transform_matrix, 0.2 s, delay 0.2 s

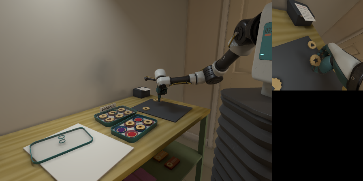R 316 -624 55, 0 0 -100, -24 -97 0, 29, tips 15 17 125, 15 76 125, 6 45 66, -10 41 59, -21 41 53. Base. Camera 453 455 411, 4 -97 -26, -100 -3 -3
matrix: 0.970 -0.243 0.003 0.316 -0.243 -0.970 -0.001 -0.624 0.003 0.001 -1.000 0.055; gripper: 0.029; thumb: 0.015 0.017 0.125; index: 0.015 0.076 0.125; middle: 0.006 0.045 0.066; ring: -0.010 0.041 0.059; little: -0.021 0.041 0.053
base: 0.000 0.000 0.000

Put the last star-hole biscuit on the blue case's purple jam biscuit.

matrix: 0.985 -0.172 -0.001 0.365 -0.172 -0.985 -0.004 -0.547 0.000 0.004 -1.000 0.083; gripper: 0.014; thumb: 0.015 0.022 0.124; index: 0.015 0.071 0.124; middle: 0.006 0.044 0.066; little: -0.021 0.040 0.053
